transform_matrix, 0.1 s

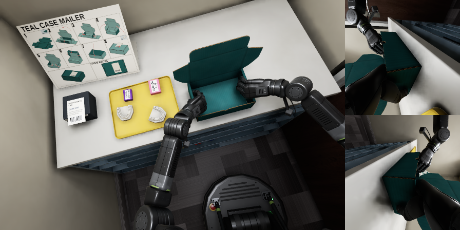R 599 9 898, 72 14 -68, -19 98 1, 5, tips 15 32 124, 21 52 124, 4 52 125, -12 50 122, -28 51 109. L 574 231 890, 75 11 -65, -14 99 1, 5, tips 15 -36 124, 20 -55 125, 4 -56 123, -12 -57 121, -27 -57 109. Base. Camera 235 285 1704, 33 5 -94, -14 -99 -10
right matrix: -0.670 -0.190 0.717 0.599 -0.124 0.982 0.144 0.009 -0.732 0.007 -0.682 0.898; gripper: 0.005; thumb: 0.015 0.032 0.124; index: 0.021 0.052 0.124; middle: 0.004 0.052 0.125; ring: -0.012 0.050 0.122; little: -0.028 0.051 0.109
left matrix: -0.647 -0.143 0.749 0.574 -0.087 0.990 0.114 0.231 -0.758 0.009 -0.653 0.890; gripper: 0.005; thumb: 0.015 -0.036 0.124; index: 0.020 -0.055 0.125; middle: 0.004 -0.056 0.123; ring: -0.012 -0.057 0.121; little: -0.027 -0.057 0.109
base: 0.000 0.000 0.000

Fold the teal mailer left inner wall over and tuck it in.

right matrix: -0.670 -0.192 0.718 0.599 -0.122 0.981 0.148 0.011 -0.733 0.012 -0.680 0.899; gripper: 0.000; thumb: 0.015 0.048 0.119; index: 0.020 0.045 0.122; middle: 0.004 0.049 0.123; ring: -0.012 0.047 0.120; little: -0.027 0.050 0.109
left matrix: -0.647 -0.141 0.749 0.573 -0.086 0.990 0.112 0.228 -0.758 0.008 -0.653 0.885; gripper: 0.000; thumb: 0.015 -0.052 0.118; index: 0.021 -0.049 0.123; middle: 0.004 -0.053 0.121; ring: -0.012 -0.056 0.121; little: -0.027 -0.058 0.109
